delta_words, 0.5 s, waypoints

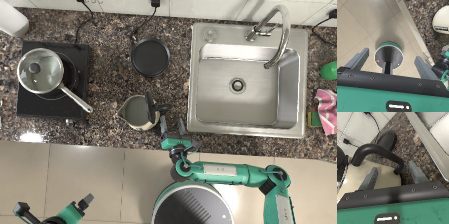R 22 991 16, -17 45 88, 83 55 -13, 75. L -266 726 -252, 0 100 0, 75 0 66, 110. Camera 1115, 1 100 5, 100 -1 0

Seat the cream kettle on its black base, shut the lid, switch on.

R left 10 down 33 away 69 tipaway 0 L right 0 tipaway 0
